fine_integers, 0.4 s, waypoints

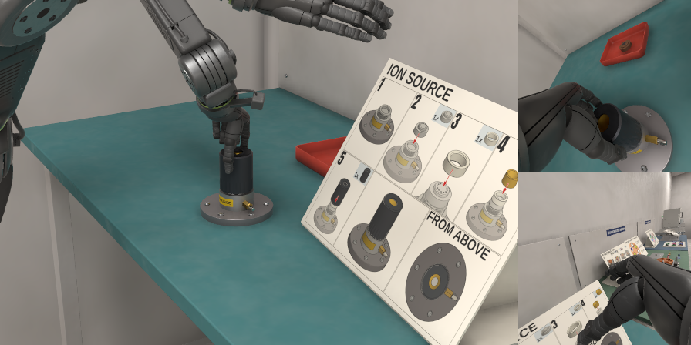R 514 -286 387, 80 16 -58, 36 -90 24, 81, tips 13 -10 103, 18 89 104, 3 90 105, -11 90 102, -24 88 86. L 501 64 94, -1 -1 -100, -63 -78 1, 41, tips 13 -3 105, 12 -76 105, 5 -36 62, -8 -33 56, -18 -33 50. Base. Camera 47 -1139 575, 35 86 -37, 92 -38 0
51372,-28647,38739,26726,6808,14136,8060,1253,-1037,10328,1775,8900,10427,330,8962,10528,-1055,8991,10218,-2365,8785,8575,50064,6415,9424,29557,-10402,-123,4104,1251,-252,10462,1250,-7605,10524,536,-3628,6227,-796,-3349,5572,-1783,-3326,4954,0,0,0

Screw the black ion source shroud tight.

51386,-28616,38746,26714,6830,14147,8060,1252,-1034,10329,1776,8898,10428,330,8961,10529,-1056,8989,10218,-2365,8784,8576,50049,6286,9565,30940,-5950,-110,4098,1247,-264,10464,1249,-7605,10522,537,-3629,6237,-797,-3353,5586,-1748,-3330,4879,5,-6,-2
